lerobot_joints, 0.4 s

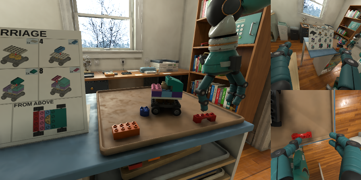R joints 64 120 -76 133 -87 71 -24, 233 -471 944, -10 -15 -98, -57 -81 17, 75, tips 0 -48 145, 12 44 147, -12 44 147. L joints 18 63 43 88 -59 88 -121, 421 455 1199, 58 -79 -19, -76 -61 22, 126, tips 0 75 145, 12 -74 147, -12 -74 147. Torso joints 481. Base. Head -45 17. Camera 174 -66 1082, 67 -68 -29, -71 -70 0
{"right_j1.pos": 64.3, "right_j2.pos": 120.4, "right_j3.pos": -75.6, "right_j4.pos": 133.1, "right_j5.pos": -86.8, "right_j6.pos": 71.3, "right_j7.pos": -24.5, "right_grip.pos": 59, "right_thumb_x.pos": 0.0, "right_thumb_y.pos": -47.8, "right_thumb_z.pos": 145.3, "right_index_x.pos": 11.5, "right_index_y.pos": 44.1, "right_index_z.pos": 146.8, "right_middle_x.pos": -11.5, "right_middle_y.pos": 44.1, "right_middle_z.pos": 146.5, "left_j1.pos": 18.5, "left_j2.pos": 62.6, "left_j3.pos": 42.5, "left_j4.pos": 88.2, "left_j5.pos": -58.8, "left_j6.pos": 88.1, "left_j7.pos": -121.4, "left_grip.pos": 100, "left_thumb_x.pos": 0.0, "left_thumb_y.pos": 75.1, "left_thumb_z.pos": 145.4, "left_index_x.pos": 11.5, "left_index_y.pos": -74.1, "left_index_z.pos": 146.5, "left_middle_x.pos": -11.5, "left_middle_y.pos": -74.1, "left_middle_z.pos": 146.5, "t1.pos": 480.9, "forward.pos": 0.0, "left.pos": 0.0, "turn_left.pos": 0.0, "pan.pos": -45.3, "tilt.pos": 17.0}

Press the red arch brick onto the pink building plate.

{"right_j1.pos": 65.2, "right_j2.pos": 121.6, "right_j3.pos": -76.9, "right_j4.pos": 133.1, "right_j5.pos": -81.8, "right_j6.pos": 61.8, "right_j7.pos": -27.7, "right_grip.pos": 58, "right_thumb_x.pos": 0.0, "right_thumb_y.pos": -46.4, "right_thumb_z.pos": 145.3, "right_index_x.pos": 11.5, "right_index_y.pos": 44.5, "right_index_z.pos": 146.8, "right_middle_x.pos": -11.5, "right_middle_y.pos": 44.4, "right_middle_z.pos": 146.5, "left_j1.pos": 18.4, "left_j2.pos": 62.6, "left_j3.pos": 42.5, "left_j4.pos": 88.2, "left_j5.pos": -58.8, "left_j6.pos": 88.1, "left_j7.pos": -121.4, "left_grip.pos": 100, "left_thumb_x.pos": 0.0, "left_thumb_y.pos": 75.2, "left_thumb_z.pos": 145.4, "left_index_x.pos": 11.5, "left_index_y.pos": -74.1, "left_index_z.pos": 146.5, "left_middle_x.pos": -11.5, "left_middle_y.pos": -74.1, "left_middle_z.pos": 146.5, "t1.pos": 481.0, "forward.pos": 0.0, "left.pos": 0.0, "turn_left.pos": 0.0, "pan.pos": -45.3, "tilt.pos": 17.0}
